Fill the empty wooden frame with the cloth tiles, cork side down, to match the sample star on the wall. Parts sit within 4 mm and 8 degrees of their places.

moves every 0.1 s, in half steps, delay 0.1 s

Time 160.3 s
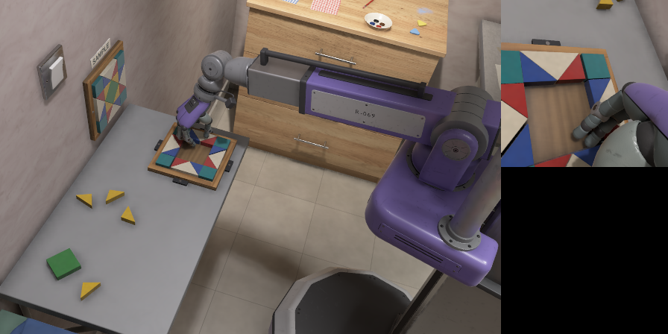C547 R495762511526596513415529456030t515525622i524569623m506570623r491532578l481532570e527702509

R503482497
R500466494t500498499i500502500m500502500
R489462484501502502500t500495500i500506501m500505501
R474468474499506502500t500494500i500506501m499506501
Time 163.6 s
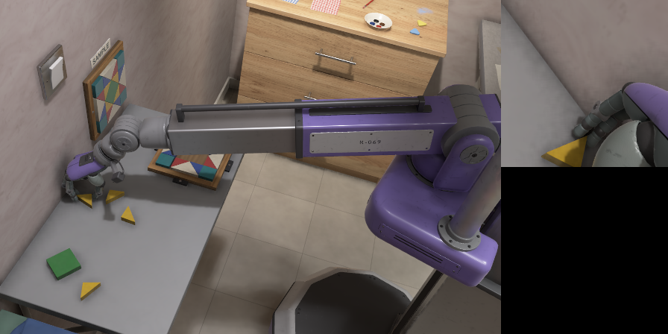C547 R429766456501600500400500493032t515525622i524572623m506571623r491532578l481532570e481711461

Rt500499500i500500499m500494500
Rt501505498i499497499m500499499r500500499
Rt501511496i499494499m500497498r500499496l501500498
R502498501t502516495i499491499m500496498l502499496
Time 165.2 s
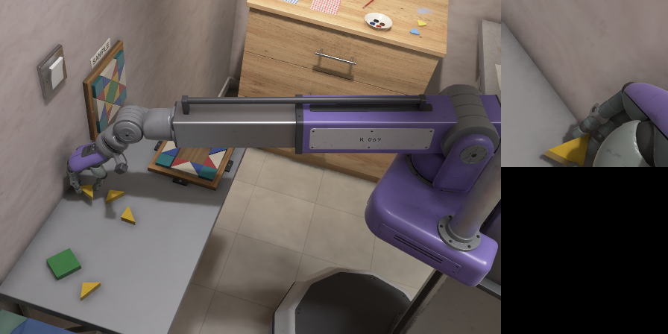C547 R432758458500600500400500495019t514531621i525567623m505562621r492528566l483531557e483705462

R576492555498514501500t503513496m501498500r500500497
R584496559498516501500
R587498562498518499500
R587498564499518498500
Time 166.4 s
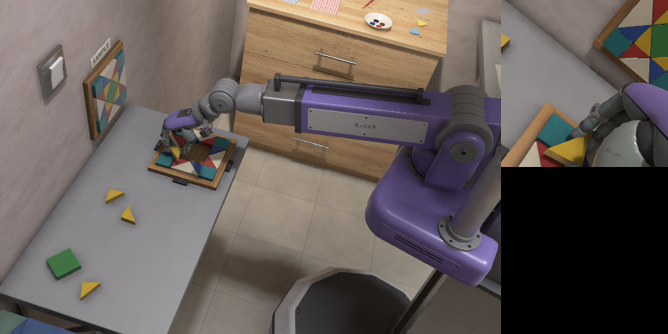C547 R484757495499600496404500530019t515530621i525567623m506561622r492528564l483531556e534702485

R563502546499512498500
R547506532499508498500
R529508521502506499500
hold
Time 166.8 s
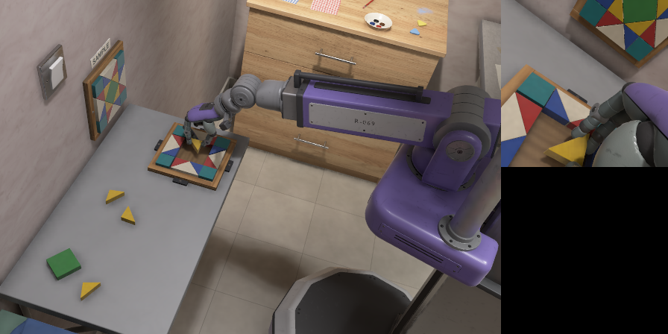C547 R495757503499600495407501536019t515530621i525567623m506561622r492528564l483531556e546702490

hold
hold
hold
R502510501498500499500
R502520501496502499500
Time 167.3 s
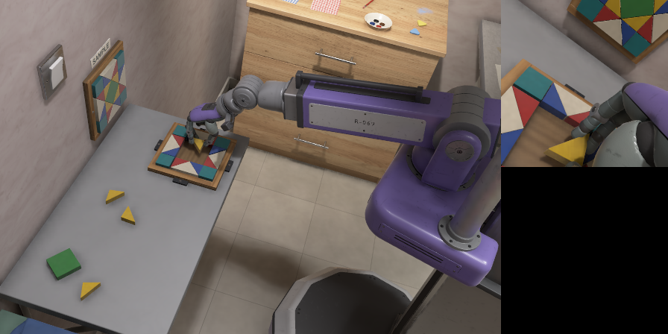C547 R496758504499600497407500538019t515530621i525567623m506561622r492528564l483531556e547703490

R501524502496502499500
R501520502t501510497i498491498m500499500
R502514501t500503499i499497500r500500499
R502508501t500499500i500501500m500501500r500500501
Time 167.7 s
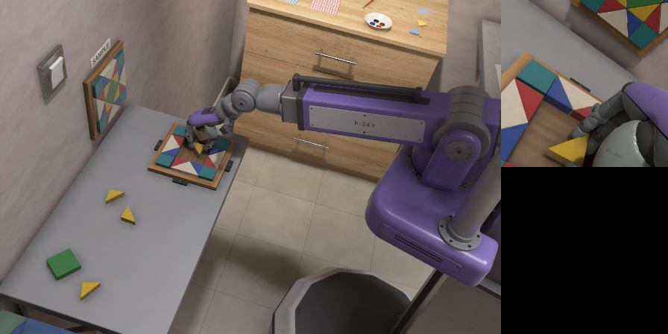C547 R496763504500600494408502539019t515530621i525567623m506562622r492528564l483531556e546706491

R502504499r499500500
Rt500499500m500501500r500500499
Rt500499500i500501500m500502500r500500499
Rt500497500i500503500m500504500
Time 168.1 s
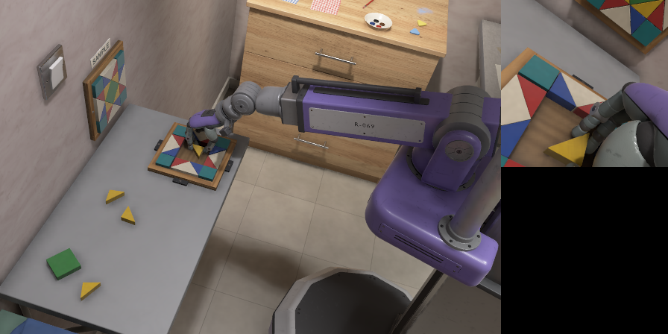C547 R497764504500600494408502539022t515529621i525569623m506562622r492528565l483531557e546707491

Rt500493500i499507499m500511500r500500503l500500504
Ri499507499m501514500r500499505l500500505
Ri498505499m501513500r499502509l500500505
Rt500497500i499501500m501506500l500501508
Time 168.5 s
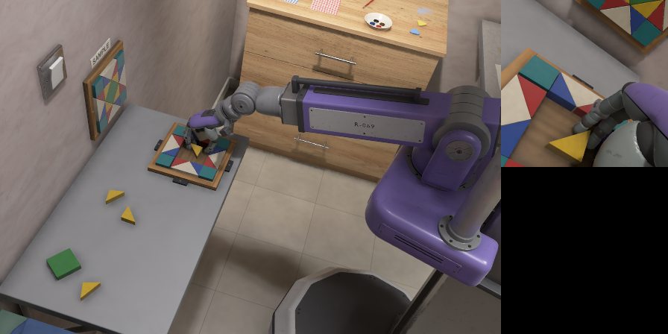C547 R497764504500600494408502539035t515524621i525576623m506571622r492528567l483531559e546707491

Rt500497501i499498501m500499501r500501504l500500504
R502490501499500496500t500496501i500497501r500502505l499501507
R501472502499498488500r500501503l500501502
R498464492497498482500i500498500r500501503l500501505
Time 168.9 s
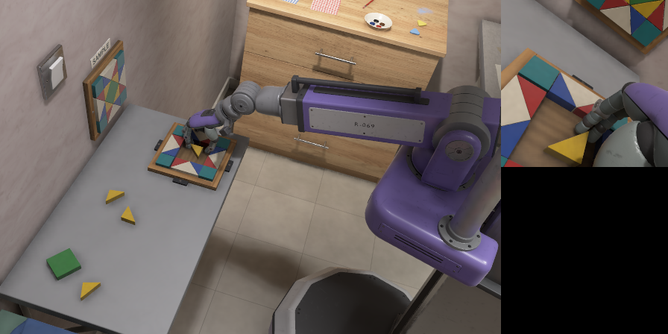C547 R497764504501600494408503539038t515522622i523576623m507576623r492530575l482531566e546706491

R492472471496500480500t500499500m500499500
R490486457496500480500t500501500l500500502
R490498459496500480500l500500501
R495508474497500482500
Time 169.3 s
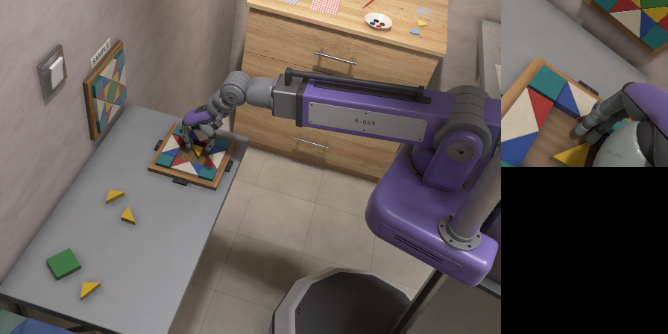C547 R496759501512599492409514538040t515520622i524574623m507574623r492531578l482532570e539700489

R497516488496498487500
R506518500498498492500
R522512510
R534504515
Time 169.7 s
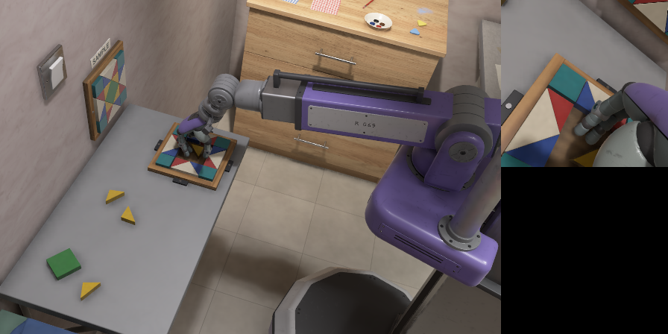C547 R495761496524597490411526537038t515521622i524574623m506574623r492531578l482532570e533701487

R537498514
R532498511
R524498510
R514498506
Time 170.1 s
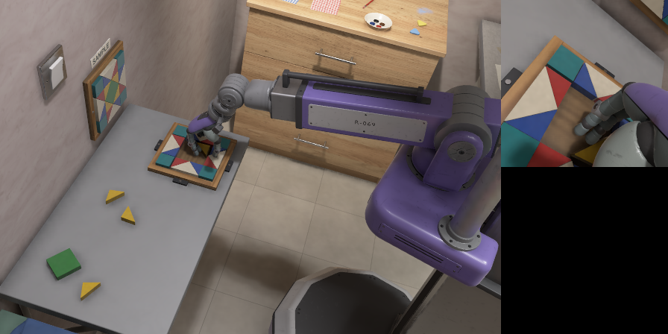C547 R501762498524597490411526537038t515521622i524574623m506574623r492531578l482532570e539701489

R507498504
hold
hold
hold
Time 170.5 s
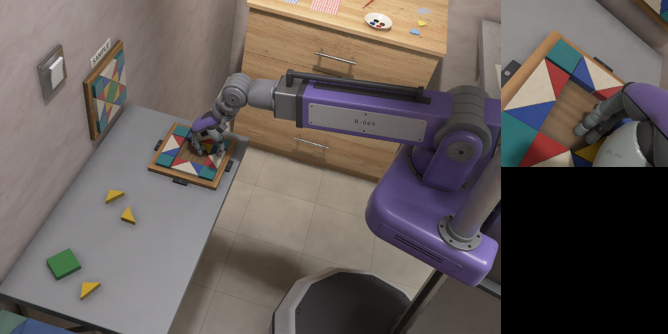C547 R503762499524597490411526537038t515521622i524574623m507574623r492531578l482532570e541701489

R500482500
R495466497t500502500i500497500
R485462490501504502500t500504499i500496499m500498499
R471468479501508502500t500509498i500494499m500495499r500500497l501500499
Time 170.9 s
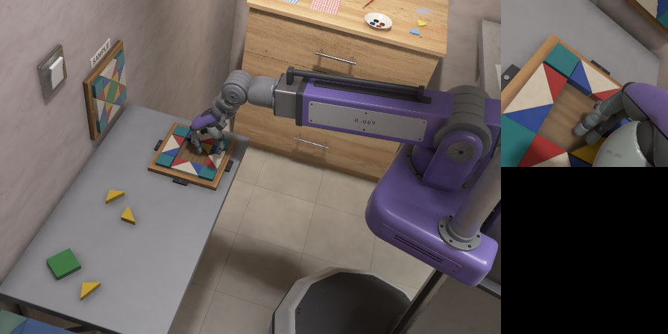C547 R503759499524596490411526537038t515521622i524574623m507574623r492531578l482532570e540699489

R453480466501512504500t500501500i500499500m500499500r499500500l500501501
R437492456502516506500t500501500i500500501m500499500
R424498447504518505500t500497501i500503501m500501501r500500501
R419498442504520505500l500500501
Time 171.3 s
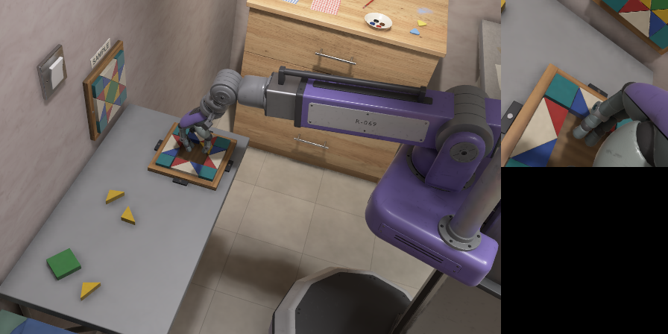C547 R493755492521597489413524544031t515525621i524570623m507572623r491531578l482532570e533696483

R416498441502520508500
R418498441502520508500t500499500
R419498442504520507500
R418498441504520507500
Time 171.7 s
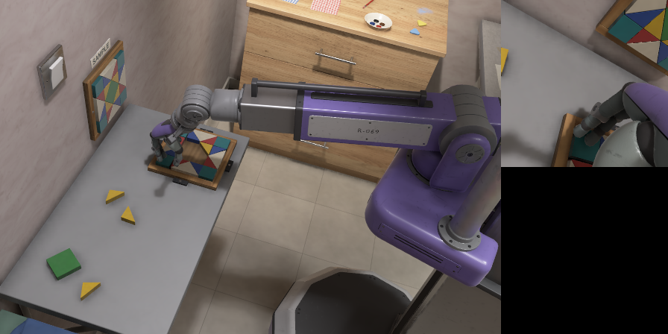C547 R478755482517598489419520555033t515524622i524572623m507572623r492531579l482532571e517697470

R418500441504520505500
R418504441504520505500
R426508447504518505500
R434510453504516505500
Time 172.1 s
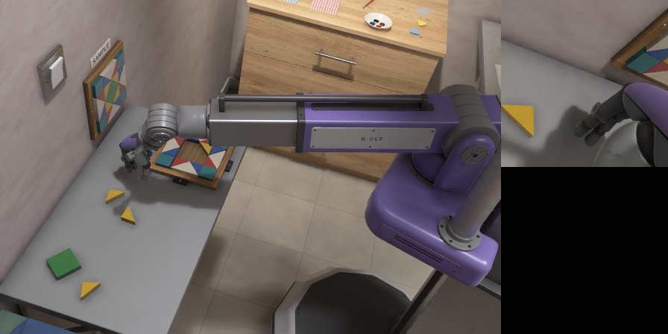C547 R460755469512599490428515567033t515524622i524572623m507572623r492531579l482532571e500698456

R450512465504514505500
R467512474
R484506488501504502500
hold
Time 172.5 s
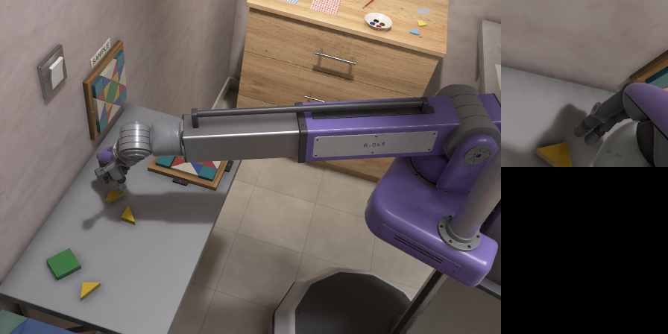C547 R446758460508599492435511575034t515524622i524572623m507572623r492531579l482532571e488701447

hold
hold
hold
R502512501
R502528501
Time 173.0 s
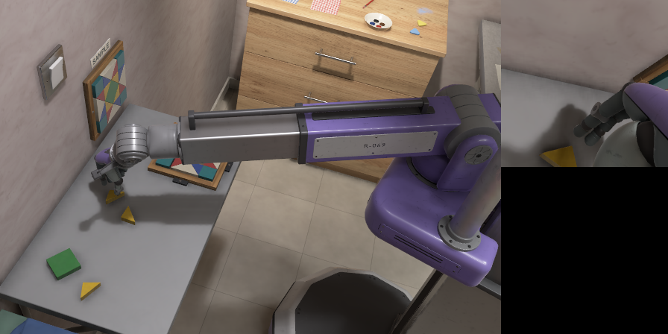C547 R445758459507599492436511576034t515524622i524572623m507572623r492531579l482532571e487702446

R502534501
R502528501t500501500i500494499m500497499
R502518501t500505500i500491499m500494499
R502508499t500508500m500494500
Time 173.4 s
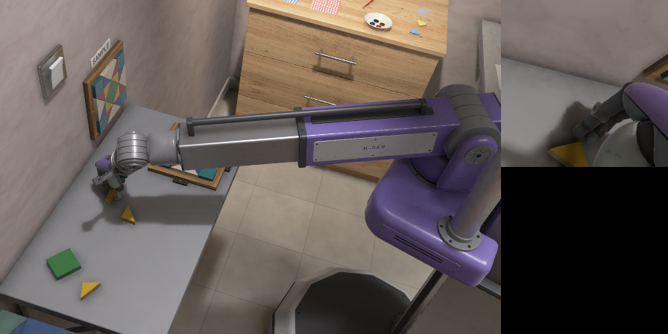C547 R445764459507599492436511576033t515524622i524572623m507572623r492531579l482532571e487707446

R502502499t500504500i500496500
Rt500504500i500497500m500496500
Rt500499500i500497500m500495500
R502498501t500501500i500499500m500499500
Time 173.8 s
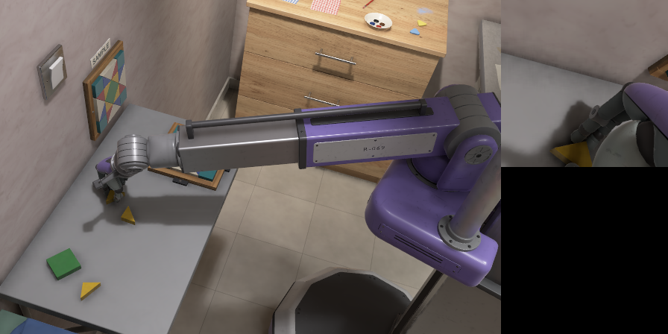C547 R445766459507599492436511576021t515529622i524564623m507566623r492531579l482532571e487708446

Rt501509497i499498499m500497498r500500498l501500499
Rt502518494i499494498m499494497r500499496l501499496
Rt502522492i499491498m499491496l502499496
Rt502519493i499490497m499490496r500499496l502499496
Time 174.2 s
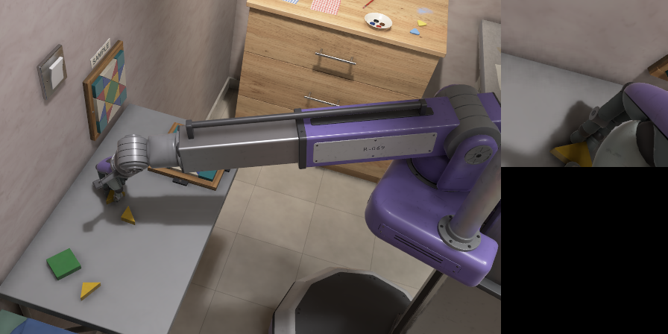C547 R445766459507599492436511576019t515530622i523562623m507564623r492531578l482532570e487709446

Rt501511496i499492498m500493497r500499496l502500496
Rm500493498r500499496l501499496
Rr500499496l501499496
Rr500499496l501499496
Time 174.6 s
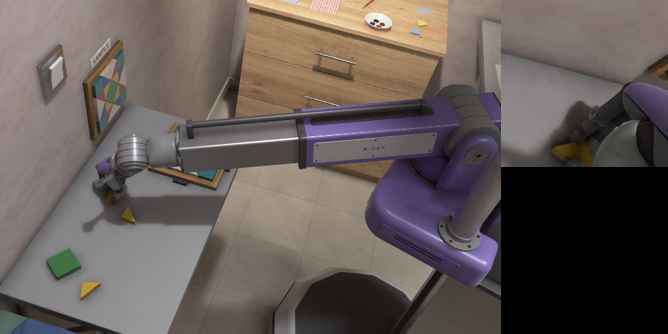C547 R445766459507599492436511576016t515532621i524562623m506564622r492530573l484531564e487709446

R502490501
R502474501r500499496l500500497
R509460508
R520452519501502502500r500499496
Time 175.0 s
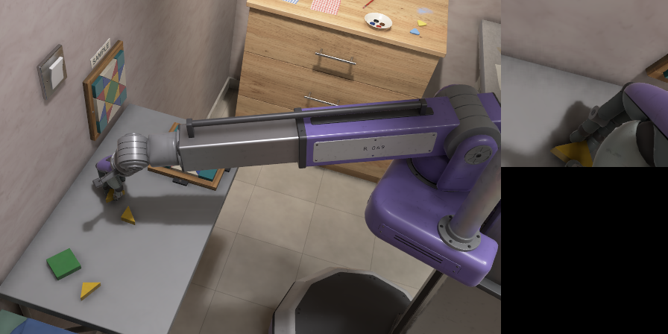C547 R445765459507599492436511576016t515532621i524562623m506563623r492529570l484530560e487707446

R540460536501506502500
R557476554499508502500r500500497l500501499
R572490569499508502500
R580498575500508500500
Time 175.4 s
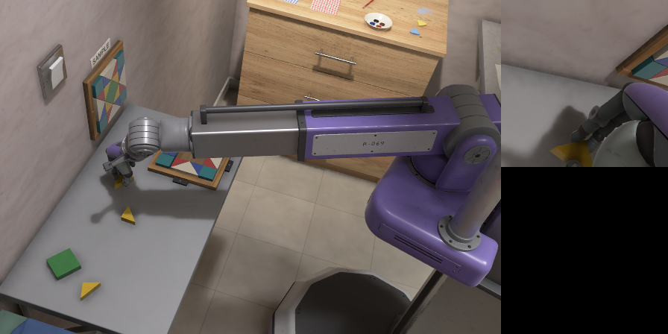C547 R452757466505599492438510578016t515532621i524562623m506563623r492528566l483530558e495700452

R584498580500510500500t501514496i498491498m500493497r500501498
R584498580501510502500t501516495i498490498m500492497r500501498
R584498580501510502500t501518493i498489497m500491496r500501498
R586498579501510502500
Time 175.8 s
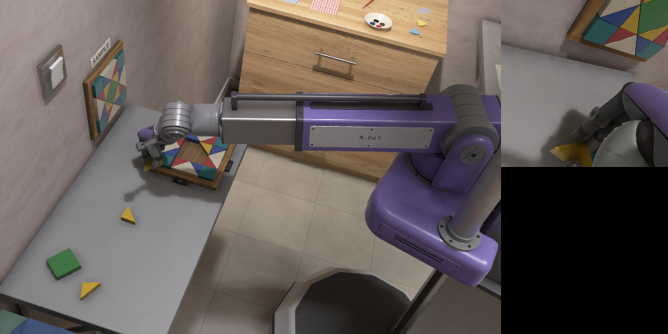C547 R467757480504599491443510581016t515532621i524562623m506563623r492528565l483531557e511700465

R580498575501510502500
R574500568501508502500
R560502557500508500500
R546506543500506500500
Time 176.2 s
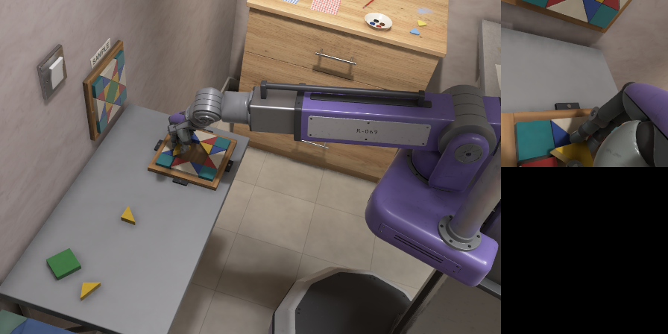C547 R485757497501600490449509585015t514532621i524561623m506563622r492529564l483531557e527700476

R526508526
R512504511t502511496i498493498m500494497r499500498l501500500
Rt502511497m500494498
hold
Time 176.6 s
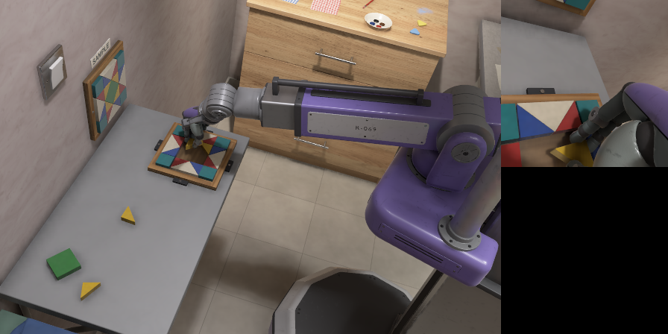C547 R491758503501599490451509587015t514532621i524561623m506563622r492529564l483531557e532701481

hold
R502510501501502502500
R502520501501504504500
R502524501501504504500
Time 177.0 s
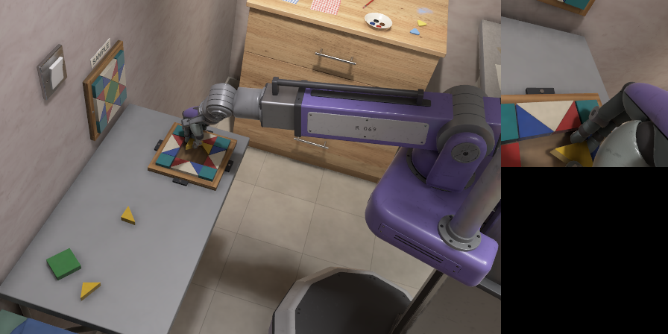C547 R491759504500600490451509587016t514531622i524562622m506563623r492529564l483531556e532702481

R500520500t502509497i499495499m500496498r500500499l500500501
R500514500t501503499i500498499m500498499l500500501
R502508501t500499500i500501500m500501500r499500500l501500500
R502502501r499500500l501500500
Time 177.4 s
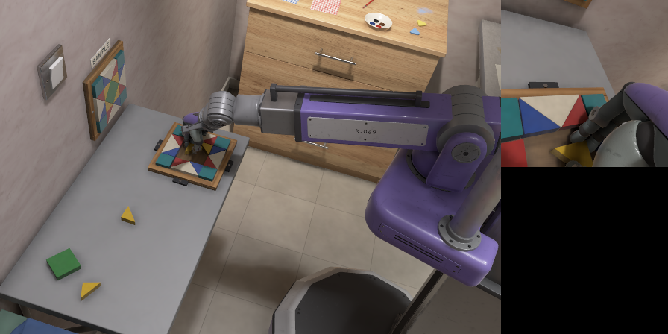C547 R491764504499600491453507588017t515531622i524562623m506564622r492529564l483531556e532706480

R502500501t500499500i500501500m500501500r500500499
Rt500499500i500501500m500501500r500500499
Rt500497500i500503500m500503500
Rt500496500i500504500m500505500
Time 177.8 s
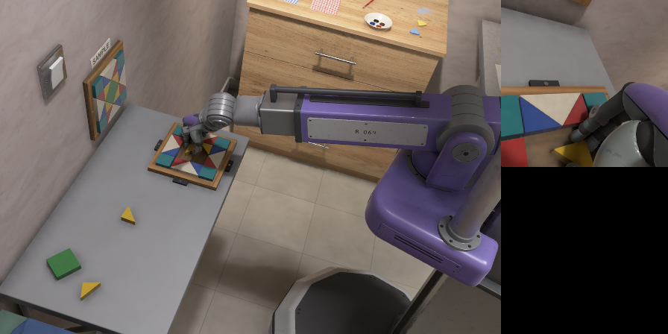C547 R491764504499600491453507588020t515529622i524564623m506565623r492529564l483531556e532706480

Rt500497500m500504500r500500501l500500501
Rr500501507l500500505
R502498499505500503500i500501500
R501494498514500506500r500501506
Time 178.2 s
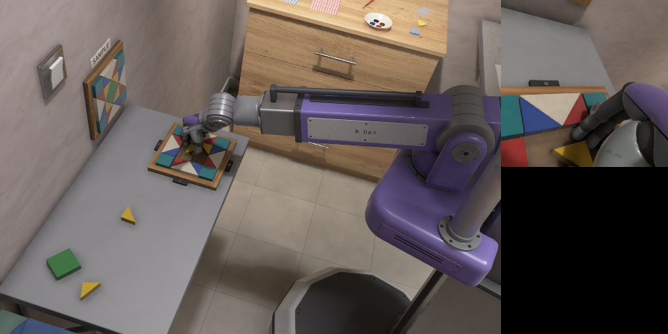C547 R491764504499600491453507588027t515526622i524568623m506569622r492529565l483531556e533706480

R503492497521500508500r500501503l500500506
R505492496526500509500i500501500r500501504l500501507
R505494496526500509500r499501505l499501507
R505496496524502510500r499501503l500501502
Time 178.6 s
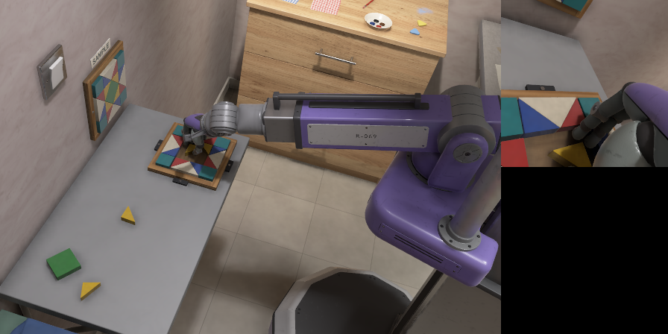C547 R492763504494600504453493588028t515526622i524568623m506570623r492530573l483531564e535708475

R505496496524502510500i500501500r499501503l500501502
R505496496525500507500l500501502
R499496504519500507500
R492498517509500504500l500501502
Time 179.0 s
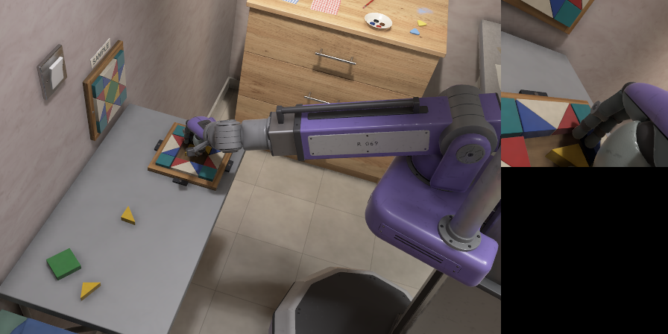C547 R492762503488597522454475585029t515526622i524569623m506570623r491531577l482532568e538713468

R488500529l500500502
R486498531
R488498524
R492498517
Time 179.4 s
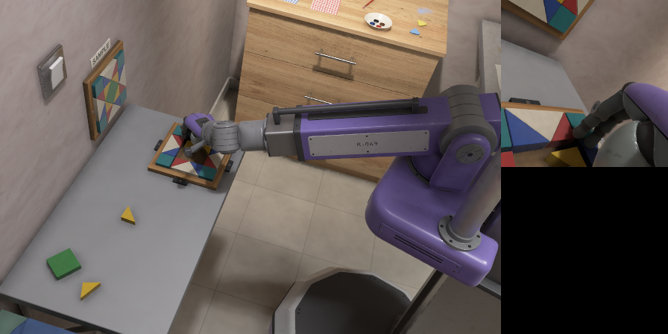C547 R489762508486596526454471584029t515526622i524570623m506570623r491532578l482532570e536714470

R497498511
hold
hold
hold
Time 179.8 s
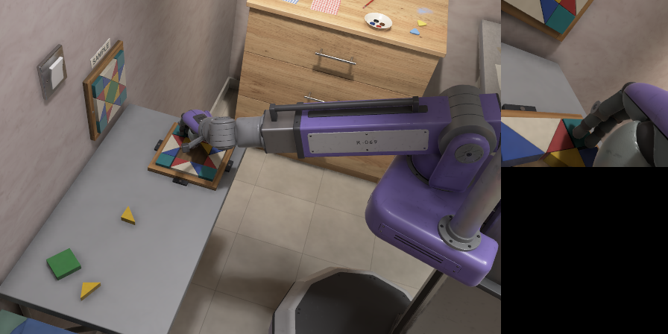C547 R488762510486596526454471584029t515525622i524570623m506570623r491532578l482532570e535714472

R503482497
R502466493t501497500i500503500m500503500
R497462482498506501500t501494500i500506500m500506500
R486468467496510499500t500494500m500506500
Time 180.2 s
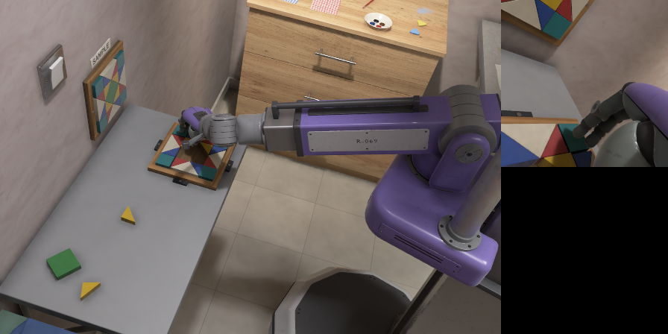C547 R488758509486596526455471584032t515524622i524571623m506571623r491532578l482532570e535712471

R472480446493516498500
R460490428491522496500
R454496415490528495500
R453498410488528495500
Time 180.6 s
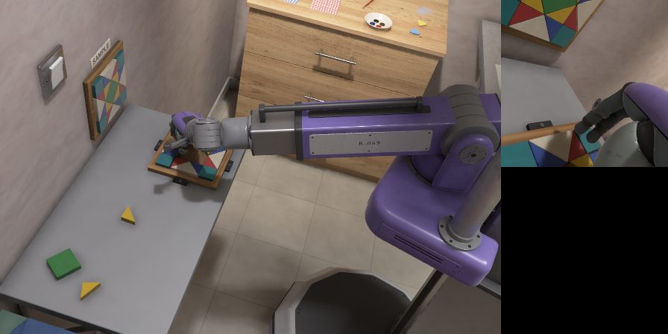C547 R483755499490597523464475590041t515519622i524576623m506576623r491532578l482532570e526707462

R452500406486528496500
R452498406487530498500
R451498404487530498500
R451498404485530498500
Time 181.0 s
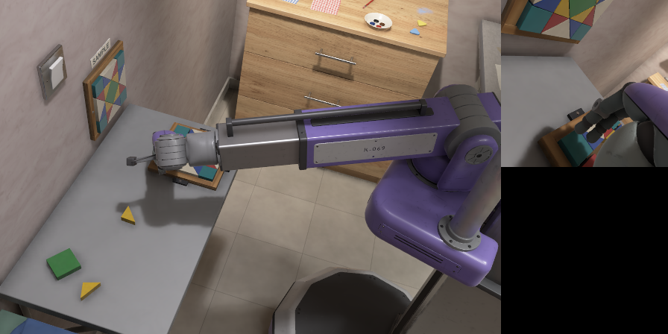C547 R473755479497599516483484597042t515519622i524576623m506576623r491532578l482532570e508705447

R452500408485528500500
R452502408485528500500
R456508415487528500500
R461510424490524501500
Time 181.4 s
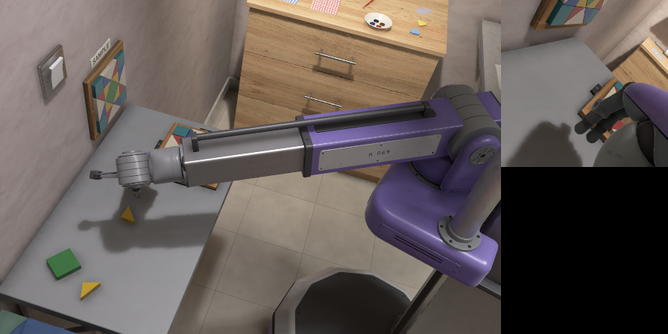C547 R463755459500600507504493600042t515519622i524576623m506576623r491532578l482532570e490703432

R471512444492518500500
R481510462492512500500
R491506482
R498500494498502501500
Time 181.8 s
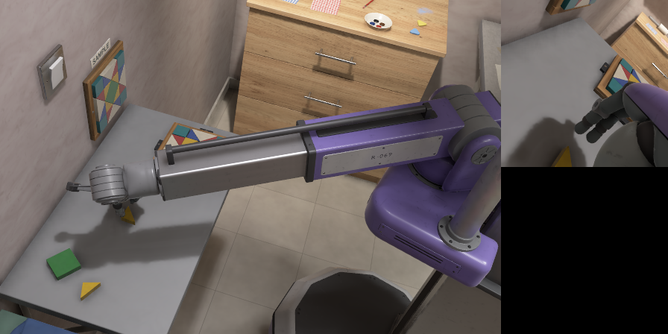C547 R455758445500600500519500598042t515519622i524576623m506576623r491532578l482532570e479704423

hold
R502498501
hold
R502506501
R502522501
